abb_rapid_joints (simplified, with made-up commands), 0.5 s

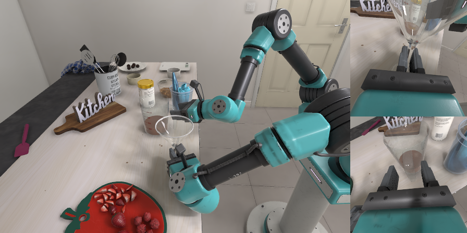R joints -27 49 106 -113 72 139, 724 0 128, 82 -49 -31, -51 -86 0, 54. L joints 11 50 75 79 70 51, 743 174 64, 35 -94 -3, -94 -35 0, 9. Camera 749 722 572, -2 -84 -54, -100 3 -2
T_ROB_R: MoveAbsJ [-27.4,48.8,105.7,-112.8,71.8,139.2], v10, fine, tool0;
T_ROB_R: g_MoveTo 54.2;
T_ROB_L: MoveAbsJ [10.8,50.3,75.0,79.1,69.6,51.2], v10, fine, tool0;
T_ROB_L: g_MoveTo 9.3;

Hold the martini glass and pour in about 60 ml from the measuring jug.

T_ROB_R: MoveAbsJ [-24.8,50.2,102.8,-115.2,69.8,138.2], v80, fine, tool0;
T_ROB_L: MoveAbsJ [10.8,50.4,75.0,79.1,69.6,50.8], v10, fine, tool0;
T_ROB_L: g_MoveTo 6.7;
